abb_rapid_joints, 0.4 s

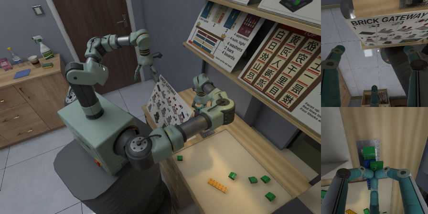R joints 92 26 -102 81 -121 92 -94, 600 -152 136, 12 -3 -99, 54 -84 9, 4, tips 0 -11 132, 8 5 133, -9 4 133. L joints 112 37 -93 99 -112 120 -68, 483 182 336, 0 0 -100, 0 -100 0, 142, tips 0 82 147, 71 -41 147, -71 -41 147. Torso joints 370. Base. Camera -127 -508 944, 51 51 -70, 65 -76 -8
T_ROB_R: MoveAbsJ [92.2,25.9,-101.7,80.8,-120.8,91.8,-94.2], vmax, fine, tool0;
T_ROB_R: g_MoveTo 3.7;
T_ROB_R: Set_thumb [0.0,-10.6,132.5];
T_ROB_R: Set_index [7.8,4.8,132.9];
T_ROB_R: Set_middle [-8.7,4.4,132.6];
T_ROB_L: MoveAbsJ [112.2,37.1,-92.9,99.4,-112.0,120.3,-68.0], vmax, fine, tool0;
T_ROB_L: g_MoveTo 142.1;
T_ROB_L: Set_thumb [0.0,82.0,146.6];
T_ROB_L: Set_index [71.1,-41.1,146.5];
T_ROB_L: Set_middle [-71.1,-41.1,146.5];
Set_torso [369.9];
Set_base [0.0,0.0,0.0];

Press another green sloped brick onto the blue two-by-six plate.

T_ROB_R: MoveAbsJ [91.8,25.9,-101.8,80.7,-120.9,91.5,-94.1], vmax, fine, tool0;
T_ROB_R: g_MoveTo 0.0;
T_ROB_R: Set_thumb [0.0,-5.8,129.3];
T_ROB_R: Set_index [1.6,1.1,128.4];
T_ROB_R: Set_middle [-2.8,0.9,127.6];
